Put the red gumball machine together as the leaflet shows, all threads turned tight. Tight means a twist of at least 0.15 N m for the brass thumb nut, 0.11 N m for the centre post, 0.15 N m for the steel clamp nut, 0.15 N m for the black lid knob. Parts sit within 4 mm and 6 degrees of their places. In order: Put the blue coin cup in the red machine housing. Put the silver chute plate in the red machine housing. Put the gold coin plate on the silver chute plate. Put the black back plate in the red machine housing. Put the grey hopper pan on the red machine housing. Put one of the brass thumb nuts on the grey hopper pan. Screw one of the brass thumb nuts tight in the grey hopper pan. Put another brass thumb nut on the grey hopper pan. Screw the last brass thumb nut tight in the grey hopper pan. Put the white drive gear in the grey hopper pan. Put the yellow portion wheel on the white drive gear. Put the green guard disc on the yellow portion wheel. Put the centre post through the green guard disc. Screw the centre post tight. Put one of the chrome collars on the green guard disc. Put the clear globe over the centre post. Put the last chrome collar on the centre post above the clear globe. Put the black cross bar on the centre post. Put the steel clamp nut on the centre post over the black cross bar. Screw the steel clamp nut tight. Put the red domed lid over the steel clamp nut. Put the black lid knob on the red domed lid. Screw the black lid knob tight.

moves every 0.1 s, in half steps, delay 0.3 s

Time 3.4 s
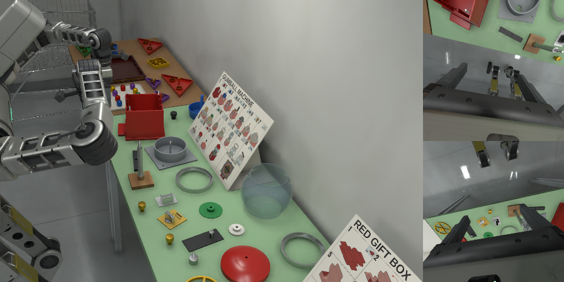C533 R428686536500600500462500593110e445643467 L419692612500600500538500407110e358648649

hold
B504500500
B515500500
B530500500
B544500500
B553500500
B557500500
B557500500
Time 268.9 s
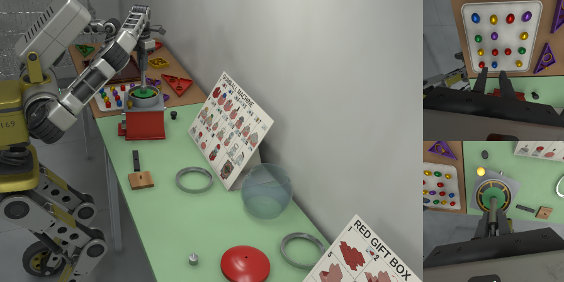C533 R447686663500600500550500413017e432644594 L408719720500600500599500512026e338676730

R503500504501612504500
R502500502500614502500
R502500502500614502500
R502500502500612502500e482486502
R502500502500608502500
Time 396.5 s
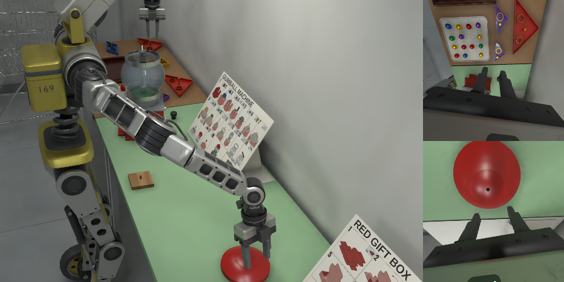C533 R549743471514597478582501557059e479657495 L449679737500600500599500512026e379635723

R494514509
R487508519
R478508533502500500500
R468508543
R463508550
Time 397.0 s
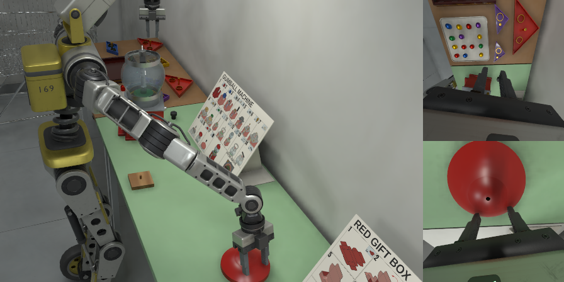C533 R548748472515596478582500557059e478658495 L449679737500600500599500512026e379635723

R461506552
R461506552
R461506552
R460508555
R460508555
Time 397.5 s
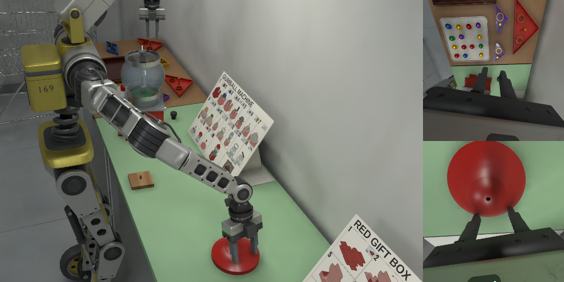C533 R540748484515596478582500557059e472653489 L449679737500600500599500512026e379635723

R459508553
R461508552
R461508552
R459508553
R459508553
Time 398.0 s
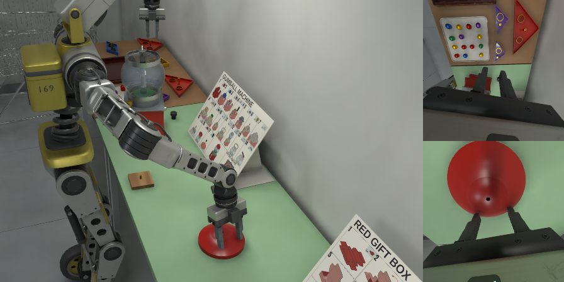C533 R530748498515596478582500557059e468653486 L449679737500600500599500512026e379635723

R459508553
R459508553
R460508555
R460508555
R459508553
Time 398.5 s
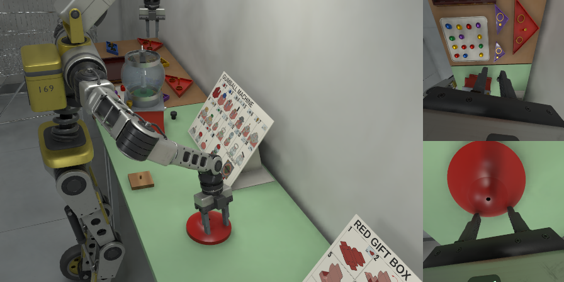C533 R519748512515596478582500557059e467653485 L449679737500600500599500512026e379635723

R461508552
R461508552
R460508555
R459508553
R459508553
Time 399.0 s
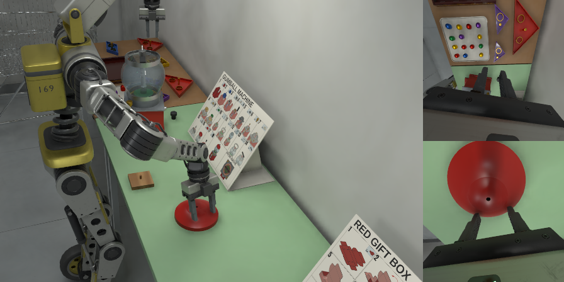C533 R510748527515596478582500557059e471654488 L449679737500600500599500512026e379635723

R461508552
R461508551e533506532
R464506546
R469506541
R476508533
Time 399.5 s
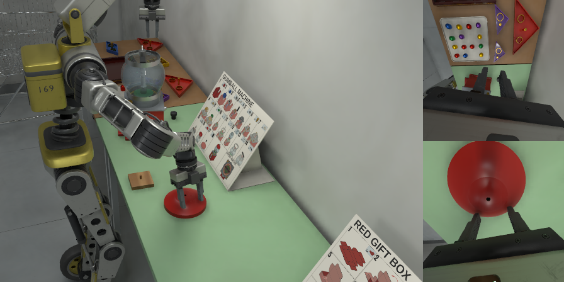C533 R499748541515596478582500557059e478656494 L449679737500600500599500512026e379635723

R479508529
R482508522
R487506515
hold
R496506503
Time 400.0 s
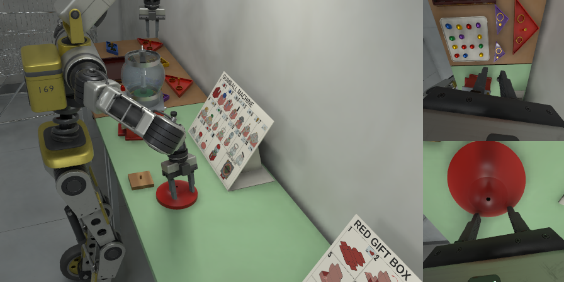C533 R493748550515596479582500557059e483658500 L449679737500600500599500512026e379635723

hold
hold
R498488500
R500464500
R504436499502500502500
R506418499503500504500
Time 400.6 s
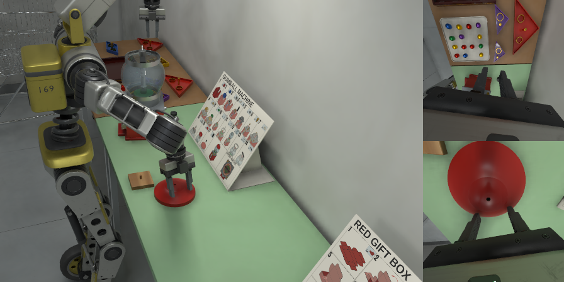C533 R491747552515597479582500557059e483658501 L449679737500600500599500512026e379635723

R514406497507500505500
R522400496510498508500
R523400493512498510500
R523400493512498510500
R526404495512498510500
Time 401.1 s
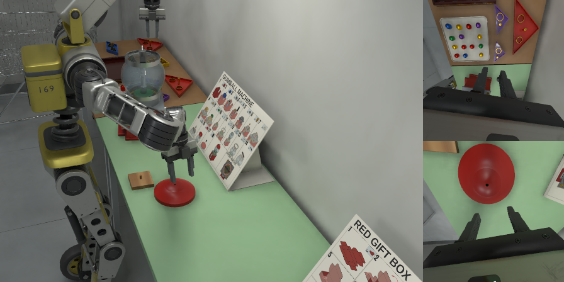C533 R494727551512598483582500557059e475650492 L449679737500600500599500512026e379635723

R524410495512498510500
R520422496512498508500
R518434497509498506500e493484497
R514450497505498505500
R510466498503500504500
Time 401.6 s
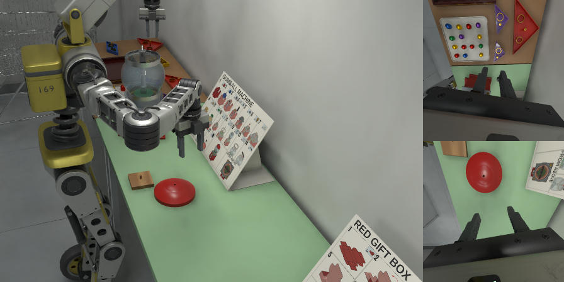C533 R500701550503600495580500559059e468646486 L449679737500600500599500512026e379635723

R504484499503500504500
R502494500
hold
hold
hold
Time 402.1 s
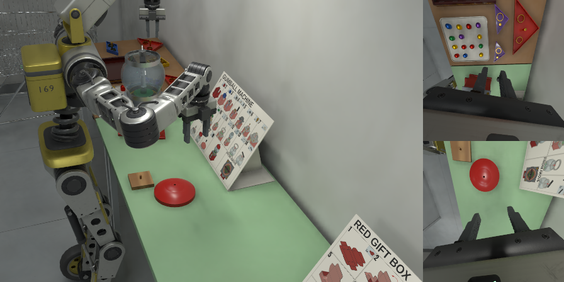C533 R502691549499600500580501560059e468644486 L449679737500600500599500512026e379635723

hold
R500502500
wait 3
B496500500
B486500500
R498500500 B472500500
B458500500
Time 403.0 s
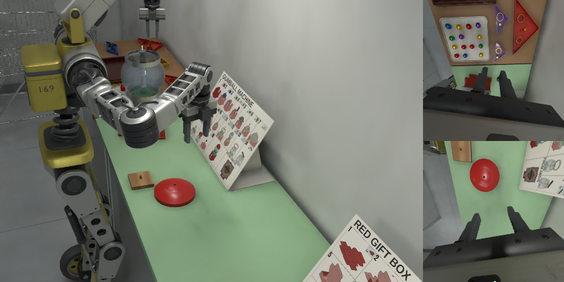C533 R503691549499600500580501560059e468644486 L449679737500600500599500512026e378635723

B448500500
B443500500
B442500500
B447500500
B456500500
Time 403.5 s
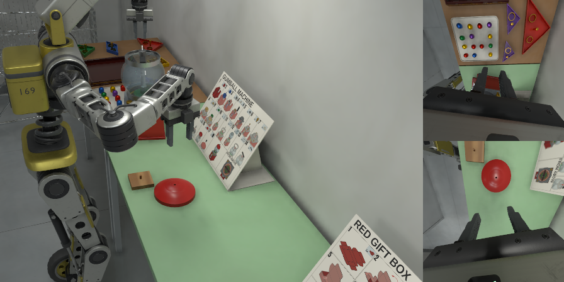C533 R484691542499600500580501560059e447644478 L430679729500600500599500512026e357635714

B468500500
B482500500
hold
hold
hold
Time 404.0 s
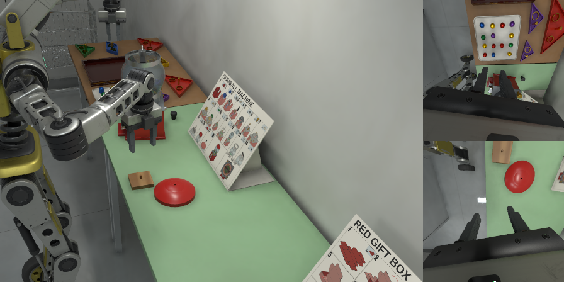C533 R461691533500600500580500560059e426644470 L407679720500600500599500512026e337635706

hold
hold
hold
hold
R507508503500512500532 L507494482500498498540
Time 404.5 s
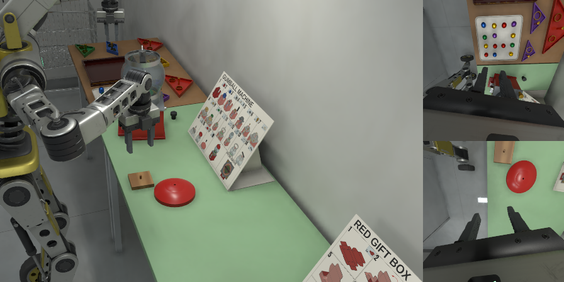C533 R461691533499600500580500560059e427644470 L407679720500600500599500512026e337635706

R513516506500526502500 L517484460498494498540
R520526506501540504500 L527476440497490496540
R524532509503552504500 L534470424497488496526
R527536511503560504500 L538466413495488495500
R529538513501562504500 L541464406495486495500e531468492
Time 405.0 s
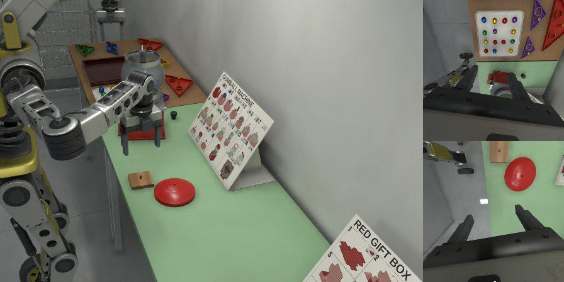C533 R463694534498600501589502545091e429644471 L410676712501600499599499517074e339633706

R531538512499562504500 L541464406495486495500e534460487
R531538512499564504500 L541464406493486495500
R531538510501564504500 L541464406493486495500
R531538512501562506500 L540464404493486495500
R531538512499562506500e523498524 L540464404493486495500
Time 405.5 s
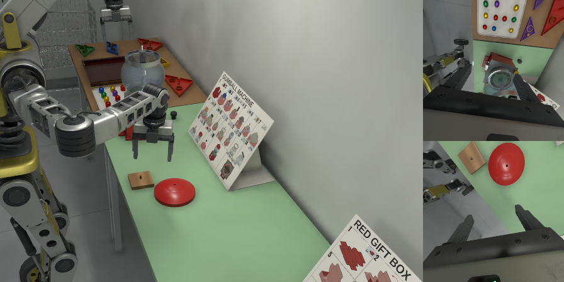C533 R471705537495600503599506487091e434645476 L421667687506600495595496529092e348625703

R529538513497564507500 L540468404493486495500
R531536512497564507500 L542476404493486495500e549462468
R529538513497562507500 L544490402493486495500e552464463
R531538512497562507500 L542510404493486495500e552476465
R531538512497564507500 L541530406493486495500e553486467
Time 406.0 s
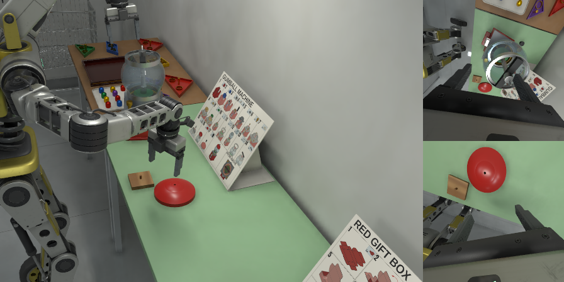C533 R480715540491599506574511433091e440646482 L433658661511599491590494542092e362615696

R529538513497564507500 L538546413493486495500
R529540511495562507500 L537556417493488495500
R531538512496562509500 L534568422493490497500
R531538514496562509500 L531576429493490497500
R531538512494562509500 L530578433495490497500
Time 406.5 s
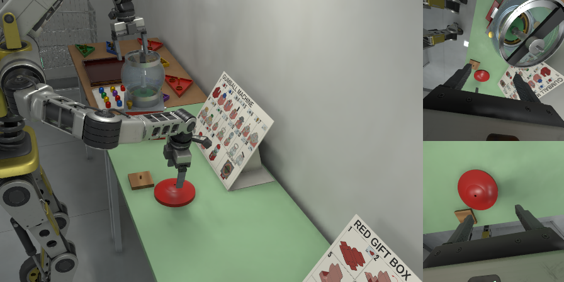C533 R488726544488599509522511403091e446649490 L444666635517598487584493554092e378611687

R529538511494562509500 L530578433495490497500
R529536511496560509500 L530580433495490495500e554518455
R527534511494554509500 L530580435493490497500e553522451
R522528510493546507500 L528578435493492497500
R518526509495536505500 L530578435495492497500
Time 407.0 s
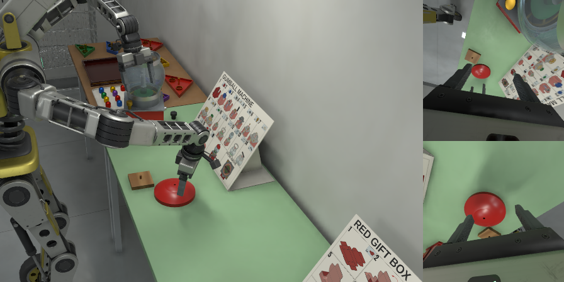C533 R496736547485598512463506407091e452655500 L452688616520597484578494562092e394616676

R511524504498522502500 L530580433495490497500
R504524501 L530578433493490497500
R502514500500502500500 L528578435493490497500
R500504500 L530578435495490497500
L530580433495490497500
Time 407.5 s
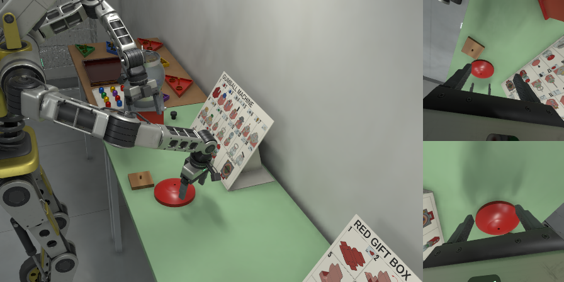C533 R500744549484598513438500421091e454660507 L460710597523595481572496569092e408627660

L530578433493490497500
L529574439493492497500e518578446
Re500500500 L526568446495492497500e510592457
L522558455497492496500e503586463
L518548466497494496500e498568468
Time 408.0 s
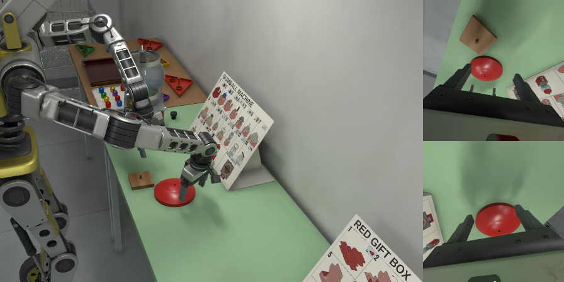C533 R500744549484598513438500422091e454660507 L468731579527594478565499576092e416645643

L511536482e496548480
L505526495
L502514500
R500500500
L500502502
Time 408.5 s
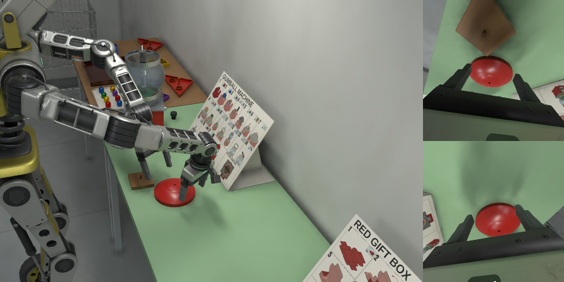C533 R500744549484598513438500421091e454660507 L472743571529593477562500578092e416662635

hold
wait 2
R498516502 L498514500
R496532503 L498530502e495528497
R498538502 L498540502e491542498
R500538502 L498538502
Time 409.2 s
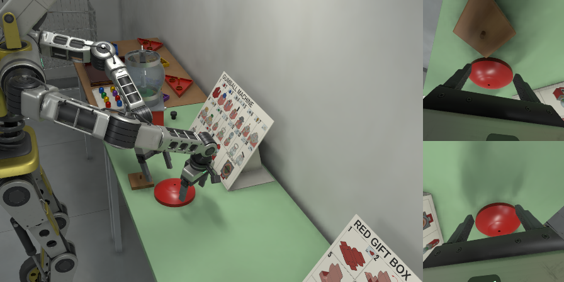C533 R500745549484598513438500422091e454661507 L472744571530593477562500578092e416663635

R498530500 L498530500
R498520500 L500522498
R498510502 L504512497
R495504505 L505504495
R493502505 L507500493
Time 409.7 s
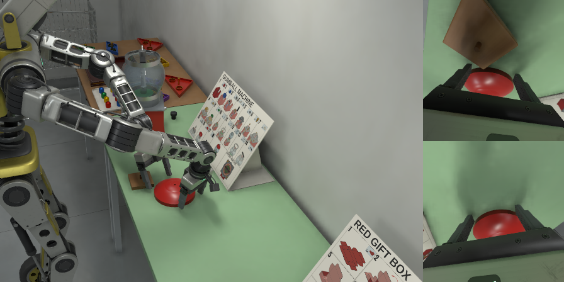C533 R500754549483598513438500421091e454666511 L471754572529593477562500578092e414671634

R493502505 L507502495
R493500505 L507502495
R493500505 L507502495
R493502507 L509502494498500500497
R491502508 L509502492498498500509
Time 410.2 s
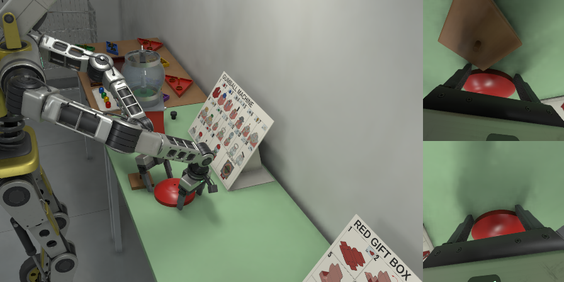C533 R498755550484598513438500421092e454666510 L473755570529593477562500578093e413672631

R490502510 L509502492
R488502511 L509502492498500498490
hold
hold
L511502492497498496504
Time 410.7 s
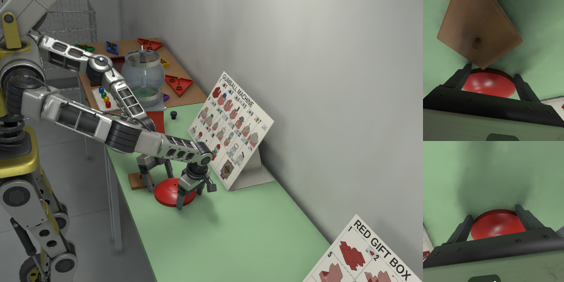C533 R498755550486598512438500422092e454665510 L473755570528593478562500579092e413672629

hold
hold
L507502493
hold
hold
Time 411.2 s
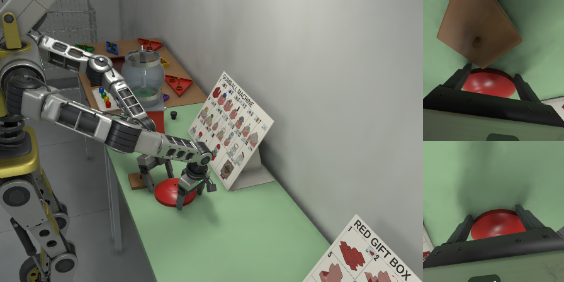C533 R498755550486598512437501422093e454665510 L474755570528594478562500578093e413673629

R488488511 L507488493
R488472511 L507472493
R488454511 L509450494
R486442513 L505436497
R478430525503500504500 L500424508495502497500
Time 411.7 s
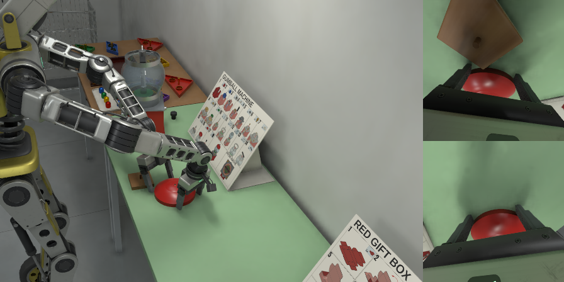C533 R498753550486598512437500422093e453664508 L473754570528594478562500579093e414671630

R469422537503504504500e498452480 L490418522495506497500
R457422549503506505500 L481418536497508496500
R450428557503506505500 L474422544497508496500
R447432561503506505500 L471426549495508497500
R447432561503508504500 L471426551495510497500
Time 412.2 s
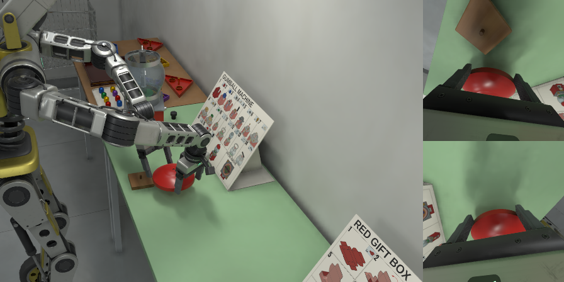C533 R495735554486598512435501424093e453652503 L471736575527594477564500577093e416657643

R445430562503508504500 L471426551495510497500
R445430562503506505500 L471428549497510496500
R447430563505506505500 L471428549498510498500
R447430563505508503500 L471428551496510499500
R445430564503508504500e502460522 L469426549495510497500
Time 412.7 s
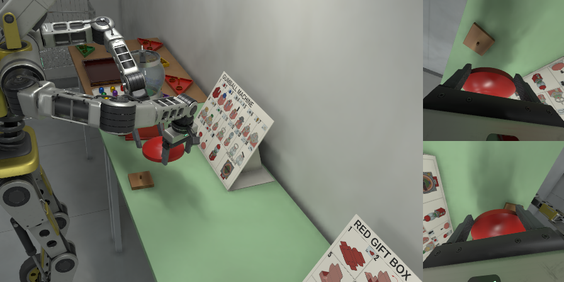C533 R484717568487598513429500429093e453643502 L461717590526593475570500572093e410643664

R445430564503506504500 L469428549497508496500
R447430563505506505500 L469428549497510496500e449462553
R447430561505508505500 L471428549495510497500
R447430561505508503500 L471428549495510497500
R447430563505506503500 L469428549497510496500
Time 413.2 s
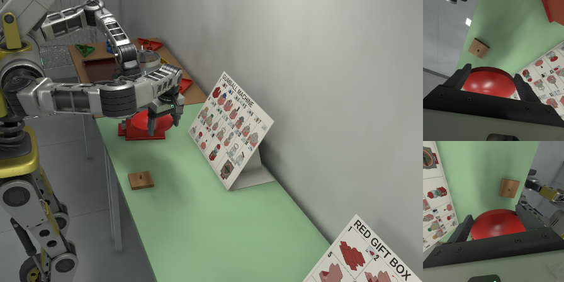C533 R472698582488598514424500435093e453634508 L451699606523594473575500566093e397633681

R447430563505506503500 L469428549498510498500
R447430563505508503500 L469428547496510499500
R445430564505508503500 L467430549495510497500
R444432568505508503500 L465434552497510496500
R441442571505508503500 L464442556497510496500
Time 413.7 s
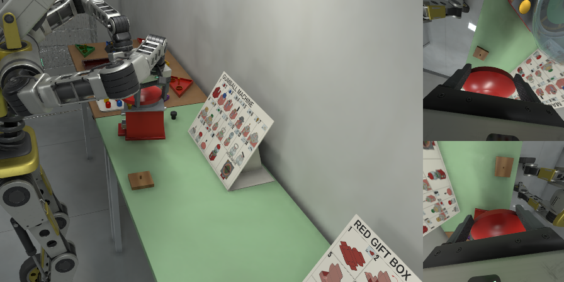C533 R460680596489598515418500442093e452624518 L441680622520594471581501559094e381628693

R437452576505510503500 L461452561496512499500
R434460580505510503500 L458462565496512499500e432508528
R433466583507510503500 L456468566497512496500
R434470580507510503500 L456472564497512496500
R438472578507510503500 L459474561498512498500
